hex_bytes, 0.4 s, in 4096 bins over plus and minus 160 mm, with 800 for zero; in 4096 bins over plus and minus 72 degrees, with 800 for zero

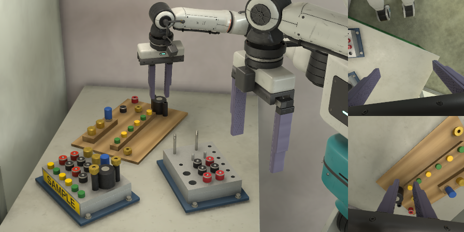R -37 770 1578, -3 99 15, -97 0 -24, 33. L 155 550 909, 0 100 0, 40 0 -91, 128. Base. Camera 894, 0 47 88, 100 -1 0

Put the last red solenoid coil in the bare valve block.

3998F29507B67B86B4BDF800800800800800800000800800800
